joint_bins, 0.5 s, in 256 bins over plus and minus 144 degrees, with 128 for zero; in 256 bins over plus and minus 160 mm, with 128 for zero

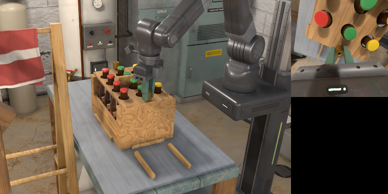R joints -20 38 84 0 58 79, 556 108 203, 0 0 -100, -86 -51 0, 23. Torso joints 528. Base. Camera 1050 1099 741, -39 -81 -44, -90 43 3

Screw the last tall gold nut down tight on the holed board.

128 128 128 128 128 181 0 128 128 128 128
